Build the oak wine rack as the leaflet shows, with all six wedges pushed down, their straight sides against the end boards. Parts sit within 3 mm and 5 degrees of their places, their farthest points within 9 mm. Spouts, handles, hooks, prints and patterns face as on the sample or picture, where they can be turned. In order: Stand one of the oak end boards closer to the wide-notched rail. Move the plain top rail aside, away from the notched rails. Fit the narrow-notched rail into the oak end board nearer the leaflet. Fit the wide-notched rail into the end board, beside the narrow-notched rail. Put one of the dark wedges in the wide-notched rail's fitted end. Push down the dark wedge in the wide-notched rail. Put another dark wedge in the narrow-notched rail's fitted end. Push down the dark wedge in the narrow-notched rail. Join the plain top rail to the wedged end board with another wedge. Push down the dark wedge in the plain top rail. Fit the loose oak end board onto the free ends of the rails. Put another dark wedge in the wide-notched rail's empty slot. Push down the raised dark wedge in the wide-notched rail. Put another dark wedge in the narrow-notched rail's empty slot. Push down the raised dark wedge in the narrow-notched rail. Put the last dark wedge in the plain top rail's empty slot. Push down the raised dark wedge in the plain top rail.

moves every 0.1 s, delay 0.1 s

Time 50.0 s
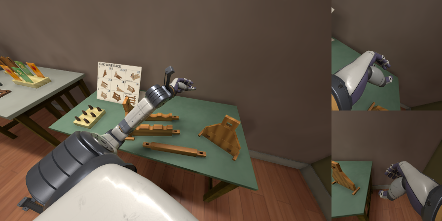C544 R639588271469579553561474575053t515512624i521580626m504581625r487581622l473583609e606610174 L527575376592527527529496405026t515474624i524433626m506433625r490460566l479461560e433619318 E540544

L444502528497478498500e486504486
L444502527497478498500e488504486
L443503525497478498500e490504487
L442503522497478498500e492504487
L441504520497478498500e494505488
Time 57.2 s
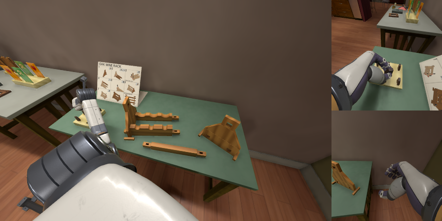C544 R639588271469579553561474575053t515512624i521580626m504581625r487581622l473583609e606610174 L371621392497579561599497510005t515464624i524445626m507444625r490458556l478458551e432627303 E540544

L529503510500533501500
L531505509501533502500
L532505508502532502500
L534505506503532502500e487501478
L536505504505532501500e486500478
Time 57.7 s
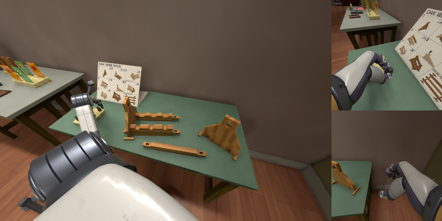C544 R639588271469579553561474575053t515512624i521580626m504581625r487581622l473583609e606610174 L388623397527579555589501455005t515464624i524445626m507444625r490458556l478458551e427628294 E540544

L536506501506532501500
L537505499507531502500
L538505498508531502500
L538505497509531501500
L538505494511531501500
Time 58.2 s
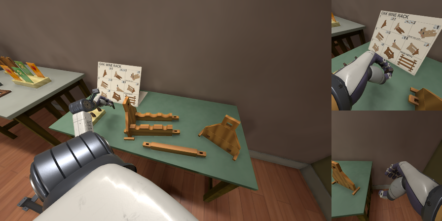C544 R639588271469579553561474575053t515512624i521580626m504581625r487581622l473583609e606610174 L408625396552574543552512416004t515464624i524445626m507444625r490458556l478458551e421628284 E540544

L538505492512530501500
L538506491512530502500e501501496
L537508490511529502500e503502501
L533512490509524501500t504480493m498510495r500499500
L527515491507518501500
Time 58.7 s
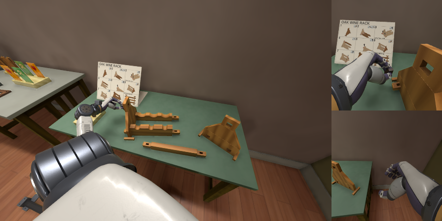C544 R639588271469579553561474575053t515512624i521580626m504581625r487581622l473583609e606610174 L427628391567569527506530405005t515464624i524445626m507444625r490458556l478458551e422629282 E540544

L520516495504510501500
L513515498502504500500
L506510500
L502504500
hold
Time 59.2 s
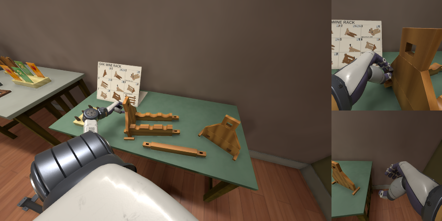C544 R639588271469579553561474575053t515512624i521580626m504581625r487581622l473583609e606610174 L433634389569569523498534406005t516464624i524445626m506444625r490457556l478458551e425630281 E540544

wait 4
L499500500
hold
L499500500
Lt503480492i497512495m500508495
hold
hold
L502503501500499499500
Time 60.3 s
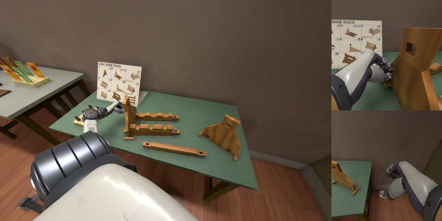C544 R639588271469579553561474575053t515512624i521580626m504581625r487581622l473583609e606610174 L433634389569569523498534406005t516464624i524445626m506444625r490457556l478458551e424630282 E540544

L503506501500499498500
L504508501
L502507501500499500500
L501506500
L500505499
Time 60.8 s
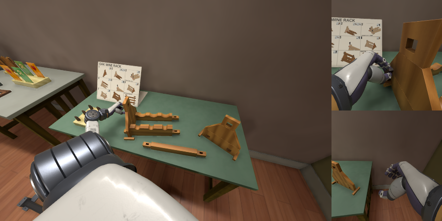C544 R639588271469579553561474575053t515512624i521580626m504581625r487581622l473583609e606610174 L434637390569568524500534406005t516464624i524445626m506444625r490457556l478458551e426631281 E540544

L500503498
L500502497
L500501497496500500500
L500500500492500500500
L500499505487500501500
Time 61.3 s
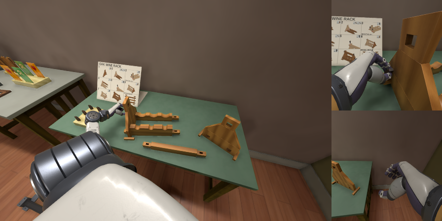C544 R639588271469579553561474575053t515512624i521580626m504581625r487581622l473583609e606610174 L434638389569568523500531405005t515464624i524445626m506444624r490457556l478458551e425631281 E540544

L501500509484500502500
L501500511483500502500
L501502510484500503500
L502505508488500503500
L502508507492500504500
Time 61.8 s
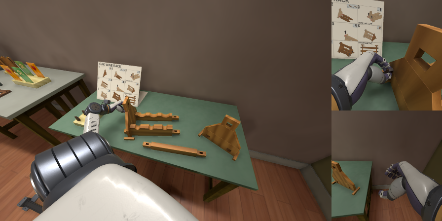C544 R639588271469579553561474575053t515512624i521580626m504581625r487581622l473583609e606610174 L434638392567574504499506400005t516464624i524445626m506444624r490457556l478458551e417625290 E540544

Lt502480493m499508497
hold
L501507500499500500500
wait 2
L501505500t500490497i499507498m500504498
L501504500t500500499i500501500m500501500
L501503500t500502500i500498500m500498500
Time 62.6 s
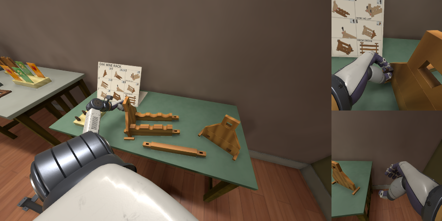C544 R639588271469579553561474575053t515512624i521580626m504581625r487581622l473583609e606610174 L434638394566575500500501400005t516464624i524444626m506444625r490457556l478458551e416623292 E540544

L501501500499500501500t500504500i500495500m500496500
L501496500499499504500t499506500i500490500m500492500r500501502l500501501
L502491500498498507500i499491499r500502504l501503503
L502486499497497511500t499502500i499495499m500496500r500501503l501502505
L502485499496497513500i500500499r500501506
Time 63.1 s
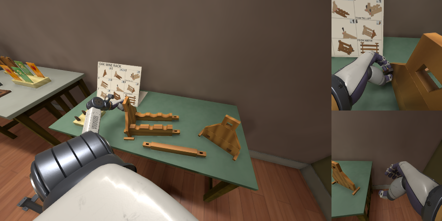C544 R639588271469579553561474575053t515512624i521580626m504581625r487581622l473583609e606610174 L435636393560580499501498400021t516471624i524435626m506436625r490459559l478460553e414622292 E540544

L502487500496496514500i500501500l500500502
L502490501496496515500r500501505l500499503
L502493500496496515500r500500502
L502494500496497514500t500495500i500504500m500504500r500500502l501500503
L502496500496497512500
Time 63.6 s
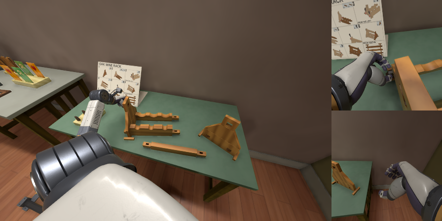C544 R639588271469579553561474575053t515512624i521580626m504581625r487581622l473583609e606610174 L435631393539592496510492401020t515470624i523436625m506436625r490460565l478460558e409617295 E540544

L502498500497498509500t500495500i500505500m500504500
L501499500498499505500t500495500i500505500m500504500
L500501500t500495500i500505500m500504500
Lt500495500i500505500m500504500
L500503500t500495500i500505500m500504500
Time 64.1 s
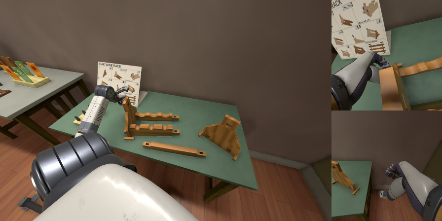C544 R639588271469579553561474575053t515512624i521580626m504581625r487581622l473583609e606610174 L435631393528596494513490401004t515462625i524443625m506443625r490460566l479461559e407615297 E540544

L501506500t500495500i500505500m500504500
L502509500i500504500m500504500
L503511500i500501499m500499500
L503514500t500492497i499504498m500502499r500500499
L502516500t500487495i498506497m500503498r500500497l500500497
